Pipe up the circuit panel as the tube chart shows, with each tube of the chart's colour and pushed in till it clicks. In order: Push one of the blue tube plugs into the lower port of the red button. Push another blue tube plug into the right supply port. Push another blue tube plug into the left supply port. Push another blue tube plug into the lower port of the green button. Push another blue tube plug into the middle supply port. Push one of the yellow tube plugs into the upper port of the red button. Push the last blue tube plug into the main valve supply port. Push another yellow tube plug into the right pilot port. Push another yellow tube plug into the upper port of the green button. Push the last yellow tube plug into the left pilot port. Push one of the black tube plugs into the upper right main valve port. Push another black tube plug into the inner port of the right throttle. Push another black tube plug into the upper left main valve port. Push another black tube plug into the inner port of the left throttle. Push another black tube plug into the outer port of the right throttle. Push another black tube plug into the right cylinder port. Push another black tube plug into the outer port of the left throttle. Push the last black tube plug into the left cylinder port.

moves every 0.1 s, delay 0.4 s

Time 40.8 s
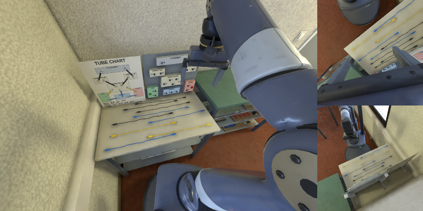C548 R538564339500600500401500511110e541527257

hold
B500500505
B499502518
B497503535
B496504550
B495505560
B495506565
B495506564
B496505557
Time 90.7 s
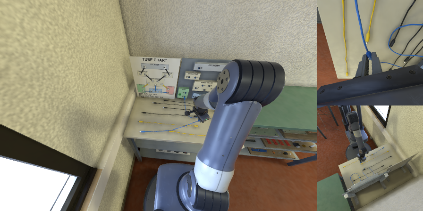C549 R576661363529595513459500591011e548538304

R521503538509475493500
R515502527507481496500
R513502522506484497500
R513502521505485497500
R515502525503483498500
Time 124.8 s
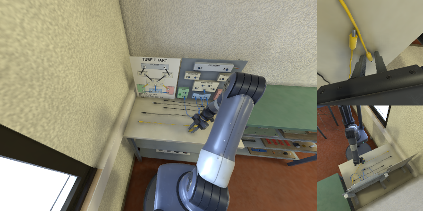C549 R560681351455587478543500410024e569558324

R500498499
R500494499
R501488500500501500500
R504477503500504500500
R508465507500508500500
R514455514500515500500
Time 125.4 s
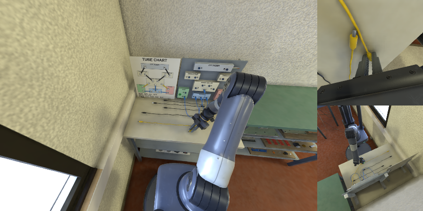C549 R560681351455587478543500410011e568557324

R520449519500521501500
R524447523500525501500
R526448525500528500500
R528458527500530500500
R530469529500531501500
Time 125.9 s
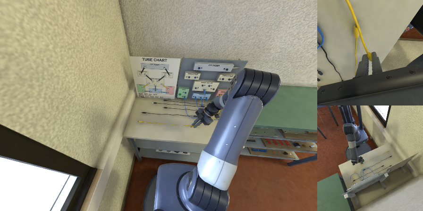C549 R564666355453587485531500405011e567550315

R533479532500534501500
R535485533501535500500
R535490533501536500500
R535492532501536500500
R534496532500535500500
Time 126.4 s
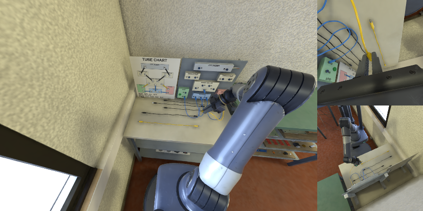C549 R578642369451586510479500402011e569543305

R535500532500536499500
R535502532501536499500
R535502532501536499500
R534503530500534500500
R530503528500531500500
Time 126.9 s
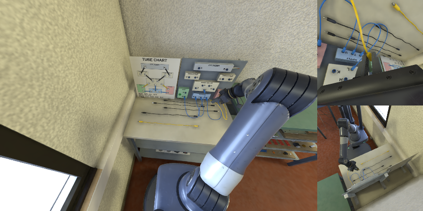C549 R597636387467586539423499436011e572544305

R523503521501524499500
R514502513501515499500
R507500506500507499500
hold
hold
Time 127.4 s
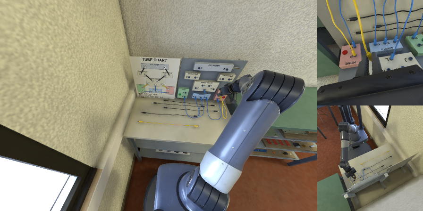C549 R615638403497586551400499495011e574549311

R499499498500500500500
R499499499
R496501501
R491504505
R486506509501500500500
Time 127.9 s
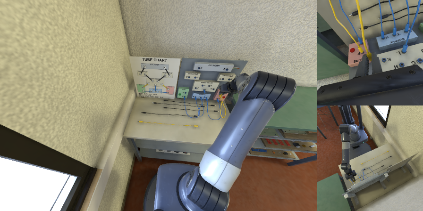C549 R619638407505586551400500509011e575551313

R483507512
R485506513
R492503512
R497500511
R500499509
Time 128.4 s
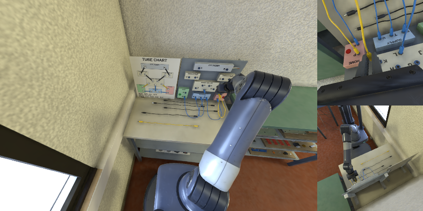C549 R615640410505586551400500509011e573552315

R501499508
R501499508
R501499509
R501499512
R501499513
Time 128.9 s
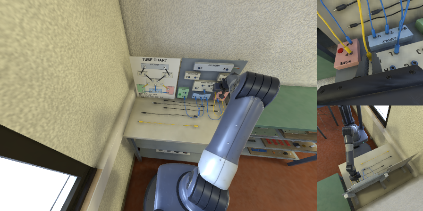C549 R612642416505586551400500509011e572555319

R502499514
R502499511
hold
R502500511
hold
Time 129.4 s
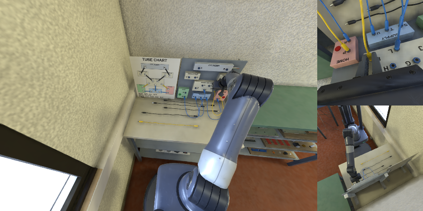C548 R612642421504587550400500509011e573558323

hold
R501499504
R501499498
R501499497
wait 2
R500499498500500500513
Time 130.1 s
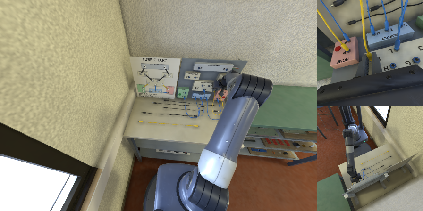C548 R612642420504587550400500509011e573558323

hold
R500499498
hold
R500496497
R499492495
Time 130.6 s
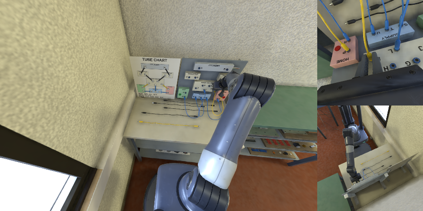C549 R612642420504586551400500509017e573557321

R499486488
R498479478
R494476465501504500500
R489478453500509500500
R482484445499515500500
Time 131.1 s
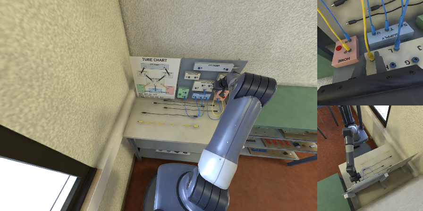C549 R612640418505586551400500509024e573556320

R476489442499523500500
R475492447500525500500
R480494458500521500500
R484497467499517500500
R485497471499515501500
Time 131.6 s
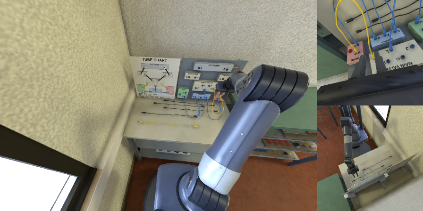C549 R608630398511586551402500522024e564541303

R486498472499515501500
R486501473499516500500
R485503475499516500500
R485503476500516501500
R486508480500516501500
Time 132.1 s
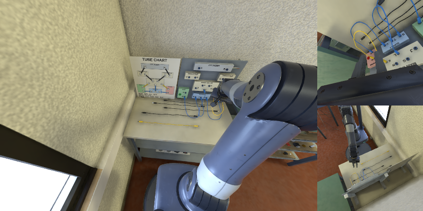C549 R597627376529586543417500556024e552531286

R486516487500517501500
R486522493499518500500
R486524495499518500500
R483532496500521501500
R478546498500528501500
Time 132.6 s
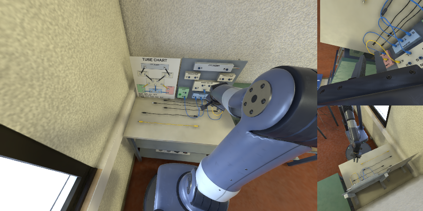C548 R590629364540586532437500578024e546529280

R475555500500532501500
R477555499500530501500
R483544498500523500500
R489530497500514500500
R494516498501507501500
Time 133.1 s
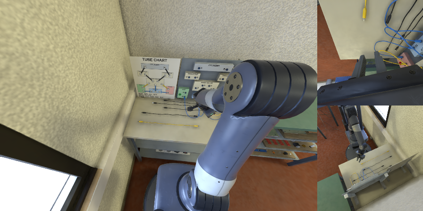C548 R580646361549586514472500596024e545533296

R498506499501503501500
hold
hold
R501507499
R502516499
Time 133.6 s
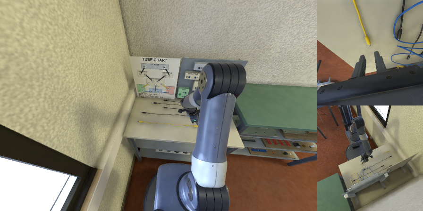C549 R572667361550586495509500600024e542545316

R502523500
R502524500
R502521500
R501516500
R500511499
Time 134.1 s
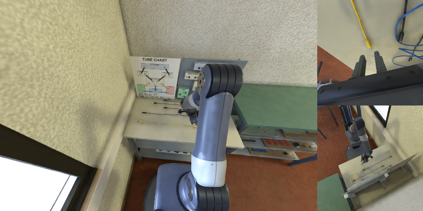C549 R572670361550587495510500600024e542547319

R500507499
hold
hold
R500501499500500500494
R501499499500500501476
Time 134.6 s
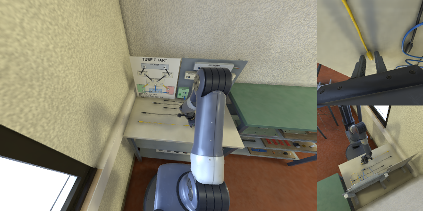C549 R573681361550587495510500600024e542554326

hold
hold
hold
R500498500
R500494500
R500489500500499500500
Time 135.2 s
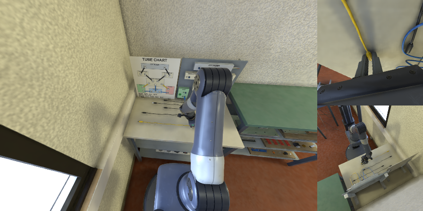C549 R573681361550587495510500600012e543554326

R499483500500496502500
R498477502500491506500
R497476506500483511500
R496477511499477513500
R495478519498472511500
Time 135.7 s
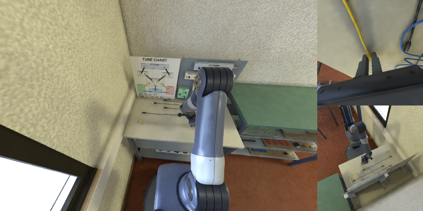C549 R573678361549587495509500600011e543552325

R495477527499468508500
R495476535500467502500
R495476542502467496500
R496478547506468492500
R497480550510468491500
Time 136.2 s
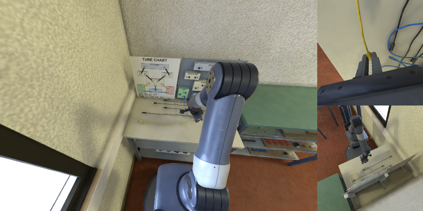C549 R571666366533594508475501597011e546543312

R496486549510468492500
R496491545508469494500
R497496534505475497500
R498499523503481499500
R498501517501484500500
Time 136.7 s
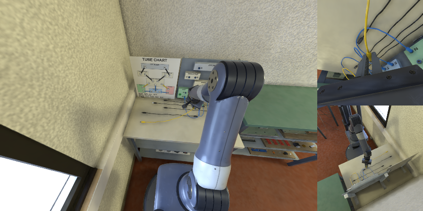C549 R568654390527591532424500565011e546542311

R498501515500485500500
R498500515500486500500
R498500512500488500500
R499500506500493500500
hold
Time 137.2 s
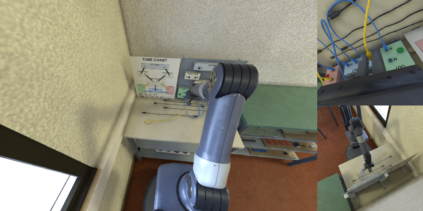C549 R566653407514586549404501526011e549545316

hold
hold
hold
R495502504
R489504508
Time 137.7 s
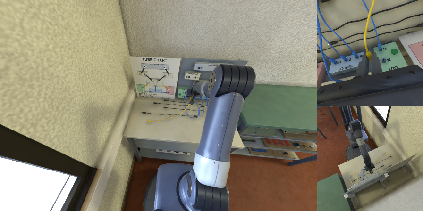C549 R565653412505586550400501510011e551548319

R484506512
R483507513
R488505513
R496502511
R500500510500499501500
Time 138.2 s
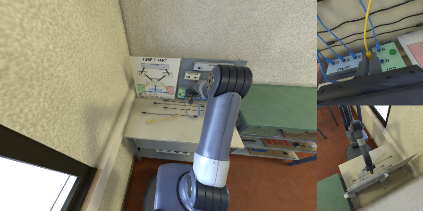C549 R563654414505586550400501510011e550549320

R501499509
R501499508
R501499509
R501499510
R502499512
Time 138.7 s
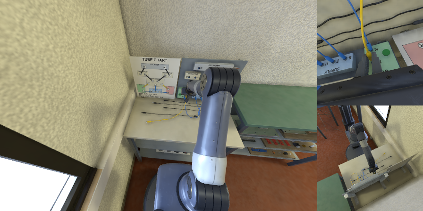C549 R558656421505586550400500509011e548553325

R502500512
R502500513
hold
hold
R501499503
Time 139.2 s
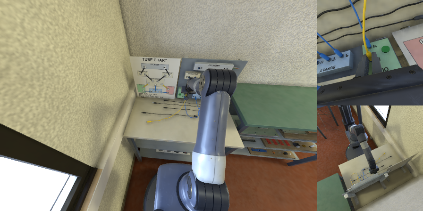C548 R559656426504587549400500509011e548556329

R500499498
R500499497
hold
hold
R501499497500500500513
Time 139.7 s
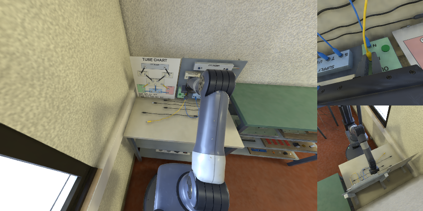C548 R559656427504587549400500509011e548557329

hold
hold
hold
R500497498
R499492495
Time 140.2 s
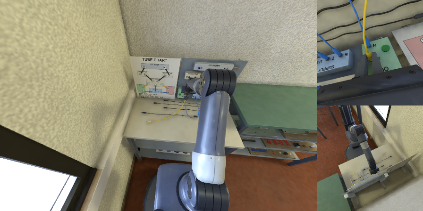C549 R559656425505586550400500509017e548556328

R499485487
R498478477
R491477468500496500500
R480483461500489500500
R468493460500480500500
